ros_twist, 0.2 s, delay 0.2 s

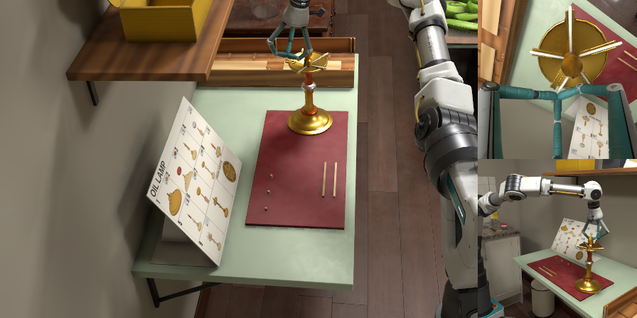R 339 -823 1074, 24 -3 -97, 18 98 1, 0, tips 0 -7 166, 5 4 167, -5 4 168. Base. Camera 421 855 2134, 5 -76 -65, -100 2 -10

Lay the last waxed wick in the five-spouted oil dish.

twist: {linear: {x: -0.001, y: 0.001, z: -0.003}, angular: {x: 0.00, y: 0.00, z: 0.00}}
gripper: {position: 0.000}
thumb: {thumb_x: 0.000, thumb_y: 0.000, thumb_z: 0.000}
index: {index_x: 0.000, index_y: 0.000, index_z: 0.000}
middle: {middle_x: 0.000, middle_y: 0.000, middle_z: 0.000}
cmd_vel: {linear: {x: 0.000, y: 0.000}, angular: {z: 0.00}}
